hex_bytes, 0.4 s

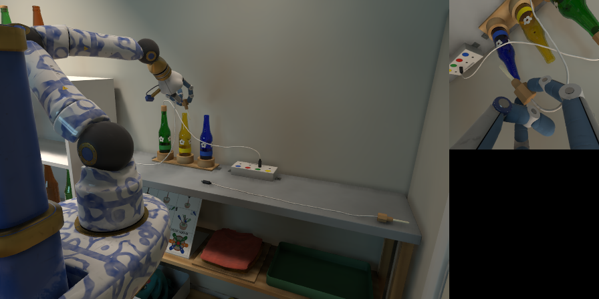R -145 147 1107, 37 69 62, -13 -62 77, 26, tips 0 28 102, 17 4 143, -16 3 143. Base. Camera 424, 1 28 96, 100 -2 0

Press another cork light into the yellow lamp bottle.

8DAB128956AB947BE9EC3800800800800800800800800800800800800
